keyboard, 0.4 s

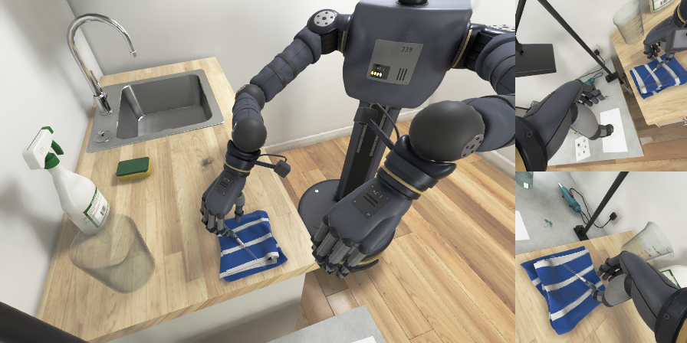R -90 520 345, 0 100 0, -65 0 -76, 28, tips 15 25 125, 21 69 126, 4 69 125, -13 69 122, -28 71 109. L 116 393 217, 0 100 0, 88 0 48, 55, tips 15 -12 125, 21 -82 125, 4 -82 126, -12 -83 122, -28 -84 110. Camera 1482, -4 71 71, 100 5 0

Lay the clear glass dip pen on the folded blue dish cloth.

R> d19 r57 w34 z32 thumb 0 -7 -1 index -1 8 0 middle 0 8 0 ring 0 9 0 little 0 8 0
